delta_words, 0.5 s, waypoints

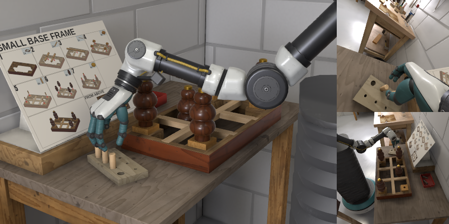R -145 480 1113, 0 100 0, -81 0 -58, 31, tips 15 24 124, 24 70 126, 6 70 125, -10 40 66, -22 39 59. Base. Camera 566, 0 34 94, 100 1 0

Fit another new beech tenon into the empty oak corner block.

R right 2 down 34 away 2 tipaway 0 open 1t500500500i499500499m500500500r500500500l500500500 B500500500
